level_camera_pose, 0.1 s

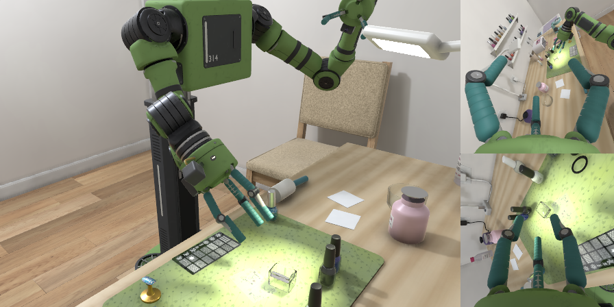R 37 335 522, 61 67 -42, -76 37 -53, 51. L 277 41 941, -42 16 -89, -87 20 45, 102. Camera 433, 0 38 93, 100 1 0
R509584381561567458424537447051 L569510485458516411413520545102

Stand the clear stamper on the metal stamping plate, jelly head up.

R511587379559569459422536448051
